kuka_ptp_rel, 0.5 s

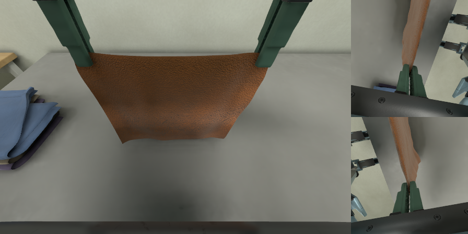R joints 156 31 -82 99 -53 110 -13, 418 -130 276, -10 0 -100, 100 0 -10, 4. L joints 151 32 -75 99 -55 113 -11, 418 134 277, -10 -1 -100, -100 0 10, 4. Torso joints 278. Base. Head 0 52. Camera 228 0 372, 62 0 -78, 0 -100 0

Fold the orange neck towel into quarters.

R: GRIP(0.0)
L: GRIP(0.0)
